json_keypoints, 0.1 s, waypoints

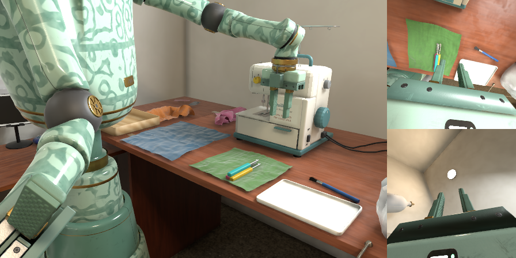R 344 -647 319, 63 -42 65, 23 90 37, 35. L 536 145 185, -1 0 -100, 84 -55 -1, 30. Base. Camera 459 -761 416, -18 93 -31, 98 19 0
{"right": {"points": [268.9, -595.9, 240.3, 338.1, -671.6, 308.5, 350.6, -621.7, 328.8]}, "left": {"points": [537.5, 145.5, 304.6, 557.4, 131.6, 184.4, 515.5, 159.2, 184.8]}, "base": [0.0, 0.0, 0.000]}

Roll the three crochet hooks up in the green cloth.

{"right": {"points": [239.1, -619.2, 210.4, 336.5, -663.7, 271.2, 348.4, -610.0, 266.2]}, "left": {"points": [537.1, 145.0, 304.8, 557.2, 131.4, 184.6, 515.0, 158.6, 185.0]}, "base": [0.2, 0.3, -0.001]}
